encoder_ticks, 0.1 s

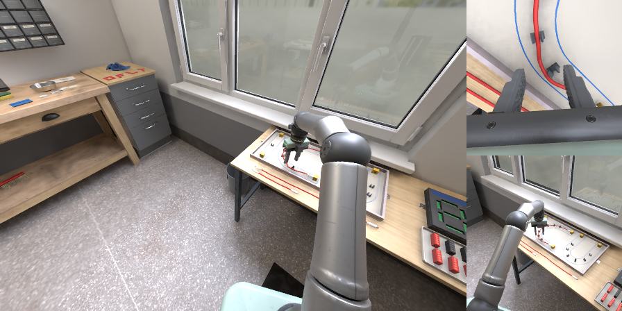R joints 4 51 12 63 -11 69 -17, 693 23 65, -4 -1 -100, 43 -90 -1, 44. Torso joints 350. Base. Camera 13 170 658, 72 17 -67, 23 -97 0
2095,2634,2189,2766,1923,2833,1851,44,350,0,0,2048

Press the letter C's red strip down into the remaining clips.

2149,2603,2237,2818,1888,2803,1631,44,350,0,0,2048
